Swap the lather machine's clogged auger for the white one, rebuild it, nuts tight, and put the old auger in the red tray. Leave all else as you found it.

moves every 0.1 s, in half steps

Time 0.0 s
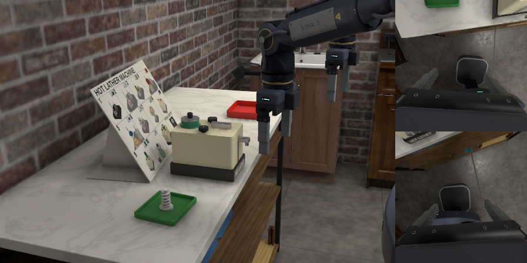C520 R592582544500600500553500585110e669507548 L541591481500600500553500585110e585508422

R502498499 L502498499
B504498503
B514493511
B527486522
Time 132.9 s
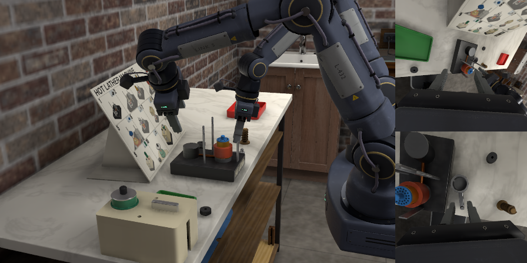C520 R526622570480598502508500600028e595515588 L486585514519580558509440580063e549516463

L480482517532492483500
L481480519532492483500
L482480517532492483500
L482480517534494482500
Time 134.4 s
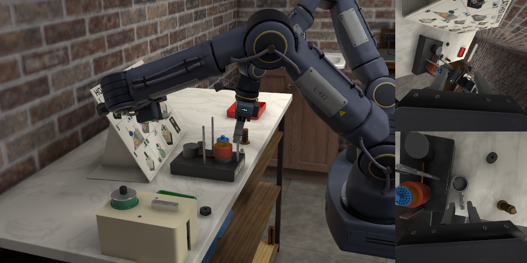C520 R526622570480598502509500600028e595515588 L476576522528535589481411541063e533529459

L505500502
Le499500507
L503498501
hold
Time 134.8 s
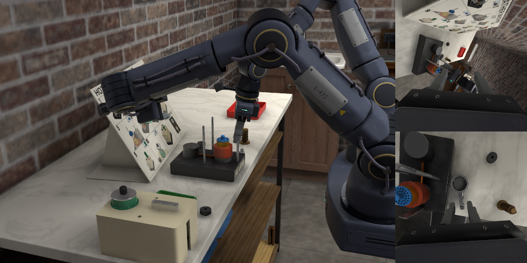C520 R526623570480598502509500600028e595515588 L476577522528535589481411542063e533529460

R501498502
R501508502
R496526502
R494542501
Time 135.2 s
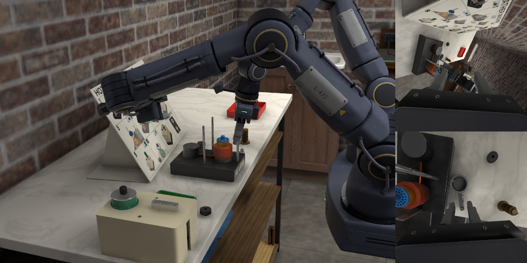C520 R525625571480598502509500600028e593516588 L476576522528535589481411542063e533529460

R491546500501498502500
R493540499
R496532500
R498520501
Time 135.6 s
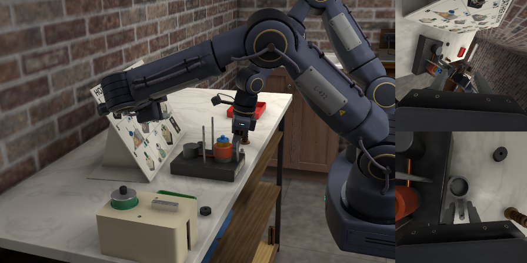C520 R523634571479598502508500600028e586519587 L476577522528535589481411542063e533529460

R500508500
hold
hold
R503498501500500500472
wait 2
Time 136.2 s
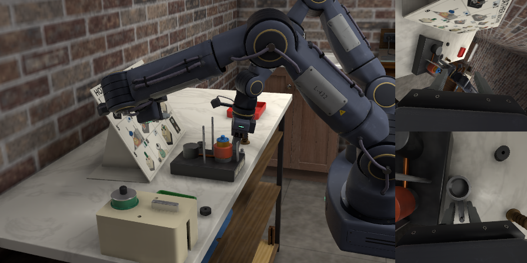C520 R523635571479598502508500600028e586520587 L476577522528535589481411542063e533529460

hold
hold
hold
hold
hold
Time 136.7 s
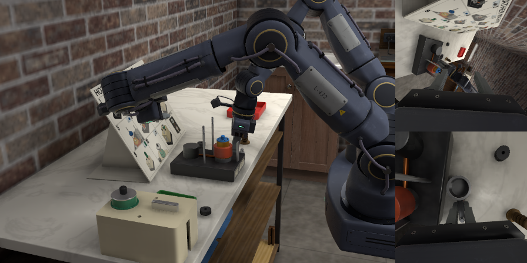C520 R523635571479598502508500600013e586520587 L476577522528535589481411542063e533529460

R502470504
R504440507
R503416510500500496500
R499408512498502488500
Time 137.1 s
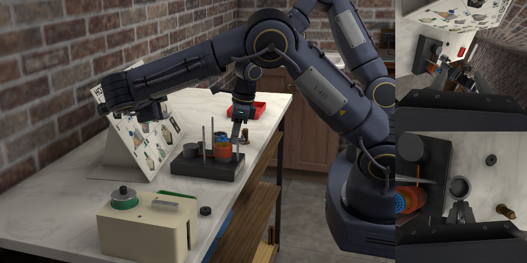C520 R524622573482598502508500600013e593516588 L476576522528535589481411542063e533529460

R491398514497502481500
R490394512496500480500
R487402505489504483500
R483418498480508492500
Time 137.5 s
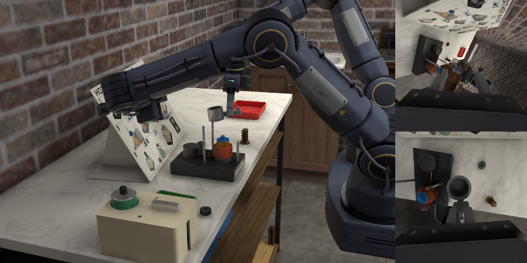C520 R521601574494600496510505599013e597515589 L476577522528535589481411542063e533529460

R480446488474512502500
R479466482470516511500
R480480479466518513500
R480482479465518514500
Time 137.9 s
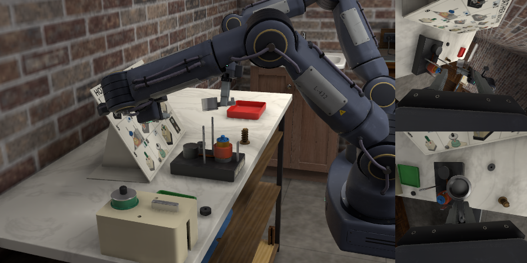C520 R516594570486596474521529594013e599515593 L476577522528535589481411542063e533529460

R477482478463516515500
R480480479464516512500
R480480479463516511500
R480480479463516511500
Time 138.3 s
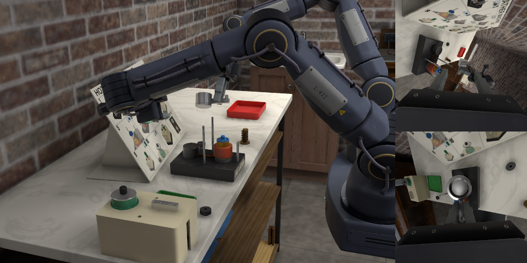C520 R511591566474583452527555579013e601517597 L476577522528535589481411542063e533529460

R480480479463514511500
R480480479462514509500e500520534
R481480481463512506500
R481478481461512507500
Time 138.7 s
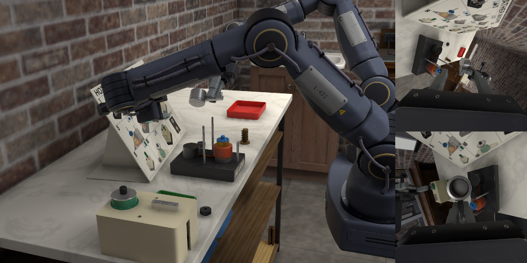C520 R506586562464565434531576558013e602521604 L476577522528535589481411542063e533529460

R483476480461510507500
R483478480460510505500
R481478481460510505500
R482476483460508505500 L505498504503500501500
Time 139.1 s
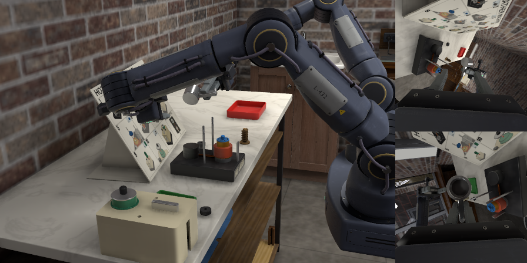C520 R502582557456542421531590531013e600526610 L476577523528535589481411541063e533529460

R482474483460506505500 L511498526512500496500
R483476482459506504500 L519500553520500494500
R483476484459504504500 L525502577528500492500
R485476485459504504500 L531502588531500490500
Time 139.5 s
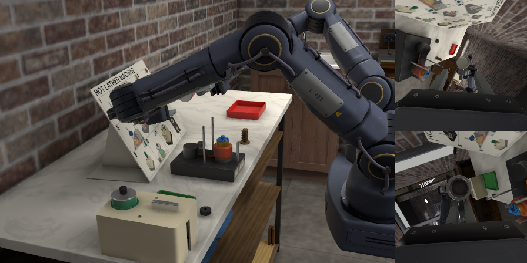C520 R497577554452516414529596501013e597535618 L480577535530519594476407527063e531530461

R487480489465502503500 L528502575529500491500
R493484490476500501500 L523500556521500493500
R496490493488500502500 L511500530512498496500
hold
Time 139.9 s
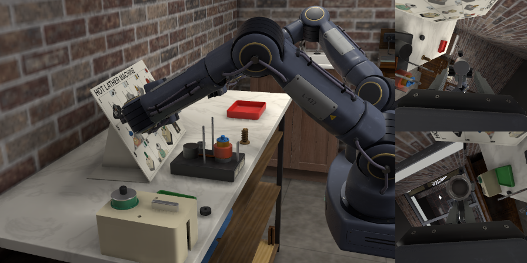C520 R495575553451502413528595486013e594542622 L483577546530506595472405514063e528534464

R504498498498500501500
hold
L502498499
hold
R501498497
R503498496 L502496499
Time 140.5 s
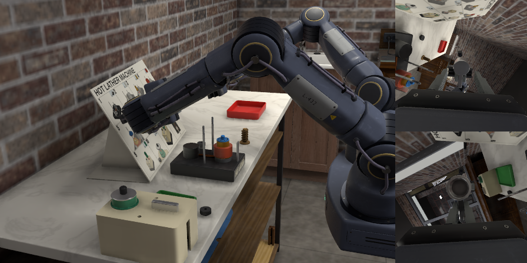C520 R496574552451501413528595486013e594543622 L483577546530506595472405514063e529534464

hold
hold
hold
L509500518e499504519
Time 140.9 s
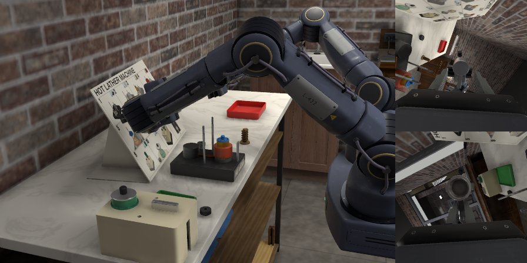C520 R496575552451501413528595486013e594543622 L483577546530506595472405514063e529534464

L516502539
L519502549
L517500545
L514502535
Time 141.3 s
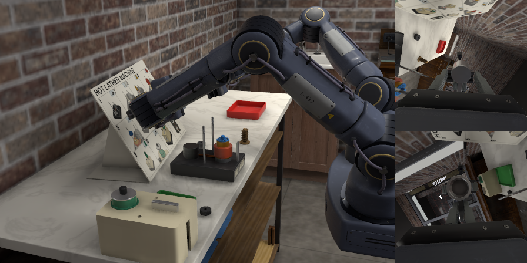C520 R496574552451501413528595486013e594543622 L487578556530506595472405514063e529533469

L510500524
L507498512
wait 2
L502498499500500500460
L502498499500500500460
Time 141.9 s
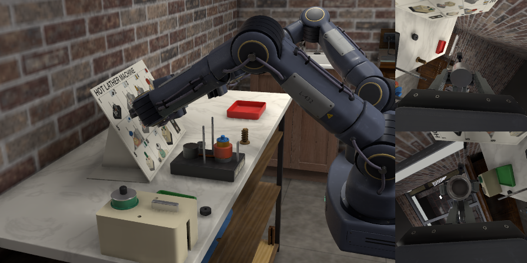C520 R496575552451501413528595486013e594543622 L488578558530506595472405514063e529534470

L502500499500500500460
hold
L501498497500500500460
L501498497500500500490
L502498499501500502490
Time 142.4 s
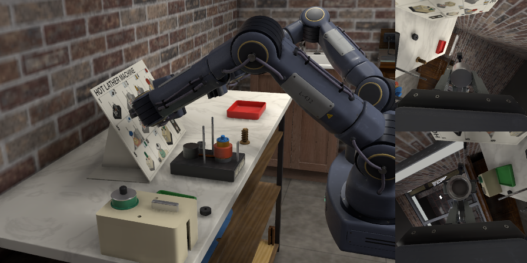C520 R496575552451501413528595486013e594543622 L488578559530506595472405514047e529534470

R502498499 L502498499501500502490
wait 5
R502498499500500500517
hold
hold
hold
hold
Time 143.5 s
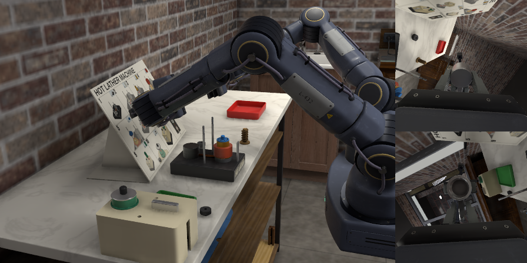C520 R496574552451501413528595486029e594543622 L487578559530506595472405514047e529534470

hold
R511498512
R524498537
R530502552508500503511 L504498498
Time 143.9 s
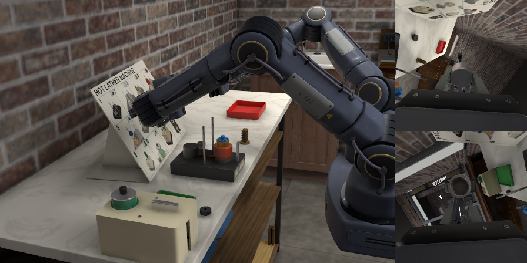C520 R498574556451501413528595486030e597542623 L487578559530506595472405514047e529534470

R525506548518500504500
R516510539530498509500 L505498497496500502500
R505514531541496513500 L509500495488500507500
R501516524545492512500 L515504494479502511500
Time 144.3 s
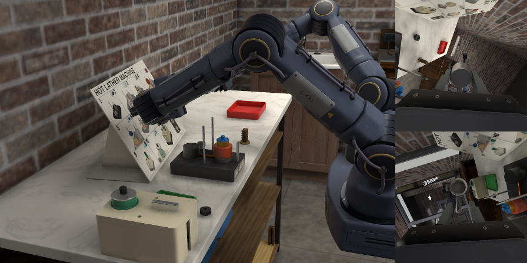C520 R501577565452516414522597506041e602537621 L488578558530510595475405518047e531532470

R501516524549490512500 L520506494472502515500
R500516525549490512500 L521506493469502519500
R501516527548488513500 L523504492467502519500
R502516526547484512500 L522506491469504519500
